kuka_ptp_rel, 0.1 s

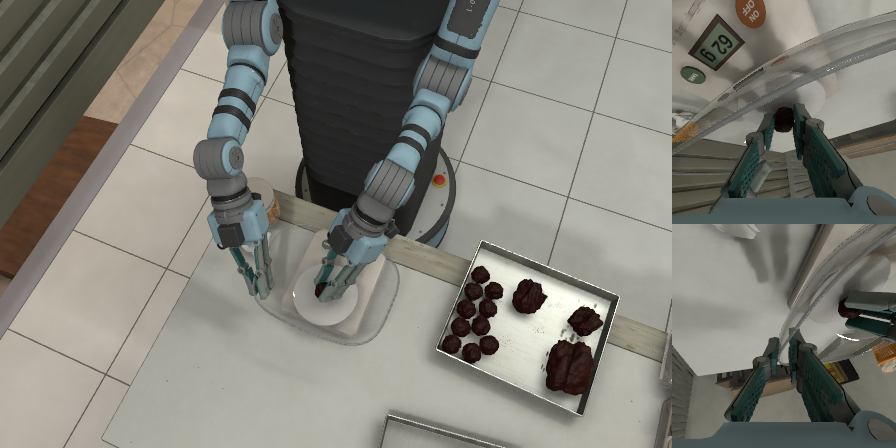R joints 47 -16 43 10 -56 -10, 610 17 912, 49 41 -77, -34 90 26, 12. L joints 26 -5 79 10 -71 -37, 558 121 888, 55 -25 -80, 56 82 13, 23. Torso joints 419. Camera 849 306 1860, -37 -20 -90, -39 92 -4

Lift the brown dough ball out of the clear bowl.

R: PTP_REL {A1 -0.03, A2 -0.01, A3 0.06, A4 -0.01, A5 -0.03, A6 0.00}
R: GRIP(7.8)
L: PTP_REL {A1 -0.03, A2 0.01, A3 1.27, A4 -0.06, A5 -1.22, A6 0.22}
L: GRIP(23.3)
